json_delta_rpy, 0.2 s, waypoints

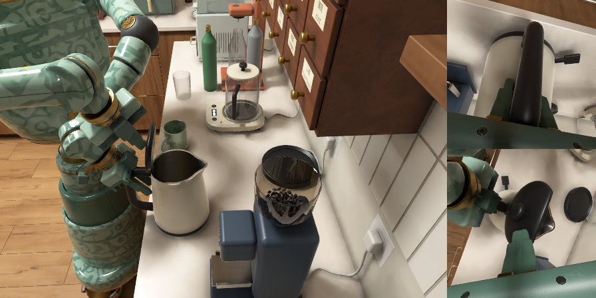R 520 -25 305, -2 42 -91, 12 90 42, 0. L 484 -12 124, 41 42 -81, -71 71 1, 24. Camera 1004 -283 759, -50 54 -68, 74 67 -1

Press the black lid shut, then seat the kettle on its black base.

{"right": {"position": {"x": 23.5, "y": 24.3, "z": -13.5}, "rotation": {"roll": 0.0, "pitch": -0.2, "yaw": 0.0}}, "left": {"position": {"x": 2.2, "y": 2.2, "z": -0.2}, "rotation": {"roll": 0.3, "pitch": -0.3, "yaw": 0.0}, "grip": 0.00}}
